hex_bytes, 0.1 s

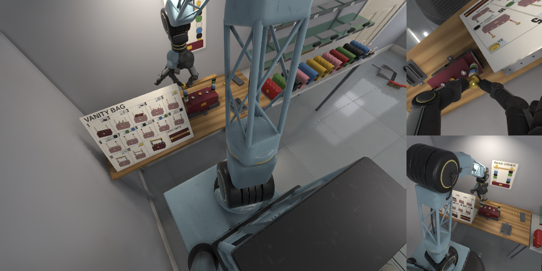R -95 570 637, 0 100 0, -99 0 13, 20, tips 0 -24 176, 30 124 157, 0 19 178, -30 121 161. Camera 799, 0 86 51, 100 0 0

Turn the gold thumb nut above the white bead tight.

8007FF800800802975FD78008807B18007F380D80075177F8007D8828
